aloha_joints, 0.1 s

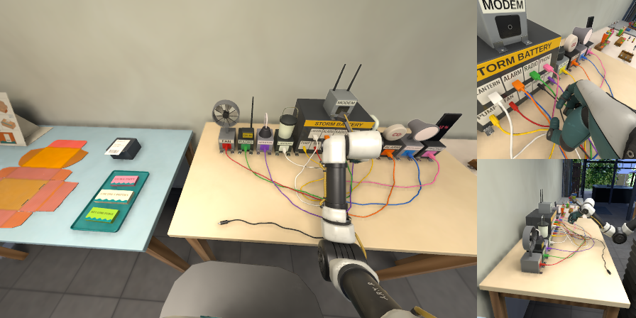R joints 30 12 105 -13 -95 68, 562 -355 128, 40 18 -90, 40 -92 0, 8, tips 17 30 106, 18 63 108, 7 43 74, -10 40 66, -21 39 60. Torso joints 333. Base. Camera 95 3 582, 67 6 -74, 8 -100 -1
[0.522, 0.207, 1.826, -0.223, -1.651, 1.185, 0.09, 0.017, 0.030, 0.106, 0.018, 0.063, 0.108, 0.007, 0.043, 0.074, -0.010, 0.040, 0.066, -0.021, 0.039, 0.060, 0.333, 0.000, 0.000, 0.000]

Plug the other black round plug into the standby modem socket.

[0.426, 0.258, 1.952, -0.058, -1.631, 1.088, 0.08, 0.017, 0.030, 0.106, 0.018, 0.063, 0.108, 0.007, 0.043, 0.075, -0.010, 0.040, 0.066, -0.021, 0.039, 0.059, 0.333, 0.000, 0.000, 0.000]
